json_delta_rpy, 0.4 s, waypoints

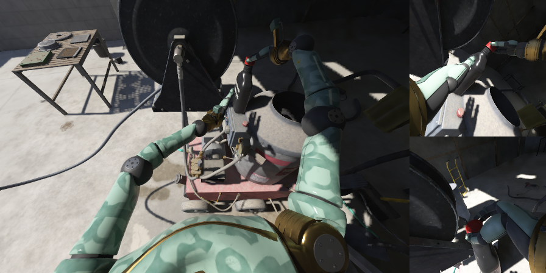R 622 -336 1079, 60 58 -55, 60 -78 -16, 33, tips 13 17 104, 17 63 105, 3 63 105. L 475 -259 987, -13 -99 -6, -99 13 8, 25, tips 47 -87 62, 22 -121 81, 3 -129 86. Head -14 54. Camera 129 -22 1340, 56 -14 -82, -25 -97 0

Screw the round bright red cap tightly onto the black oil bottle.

{"right": {"position": {"x": -4.4, "y": 3.6, "z": -4.2}, "rotation": {"roll": -3.4, "pitch": -3.4, "yaw": 0.1}, "grip": 0.23, "thumb": {"thumb_x": 1.2, "thumb_y": 16.5, "thumb_z": -3.9}, "index": {"index_x": 0.1, "index_y": -12.0, "index_z": -3.0}, "middle": {"middle_x": 0.2, "middle_y": -6.6, "middle_z": -1.9}}, "left": {"position": {"x": 0.6, "y": 0.5, "z": -0.1}, "thumb": {"thumb_x": 1.1, "thumb_y": 0.1, "thumb_z": 0.4}, "index": {"index_x": 0.1, "index_y": -0.9, "index_z": -0.6}, "middle": {"middle_x": 0.0, "middle_y": -0.1, "middle_z": -0.1}}}
